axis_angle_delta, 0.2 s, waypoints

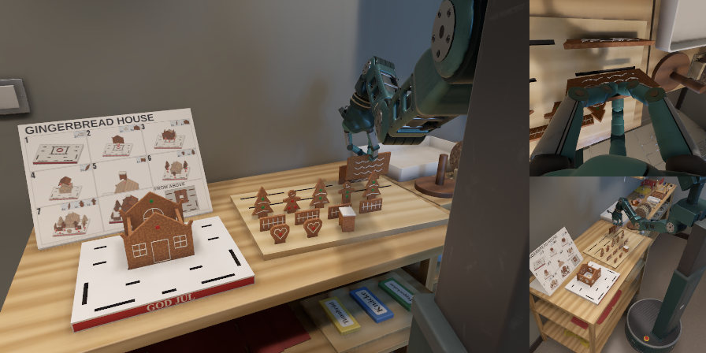R 678 -56 122, 12 -31 -94, -23 -93 28, 3, tips 0 -8 151, 6 4 151, -13 8 152. Base. Camera -325 243 448, 93 0 -36, -1 -100 -2

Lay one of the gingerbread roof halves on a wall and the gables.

position: -0.5 4.5 3.0; rotation: 0.50 -0.46 0.73 6.0; gripper: 0.0; thumb: 0.0 0.8 -0.4; index: -1.1 -0.7 -0.7; middle: 1.4 -0.8 -0.8
base: 0.0 0.0 0.0
